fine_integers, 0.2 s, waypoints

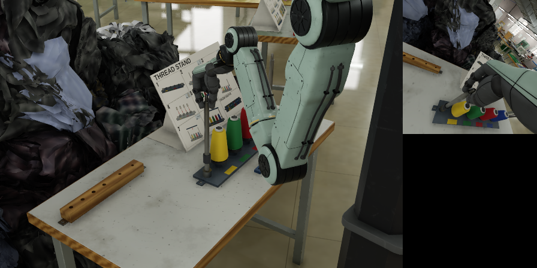R 545 -172 1041, 1 0 -100, 99 -16 1, 0, tips 10 45 149, 33 62 149, 8 54 84, -14 50 75. Camera -336 761 1695, 60 -62 -51, -72 -69 -1
54525,-17180,104061,23810,20362,81,0,989,4496,14873,3309,6238,14940,829,5366,8366,-1351,5030,7517

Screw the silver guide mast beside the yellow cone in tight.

54575,-17163,104048,23809,20363,79,0,2103,5292,14769,2867,5448,14613,828,5360,8327,-1352,5027,7438
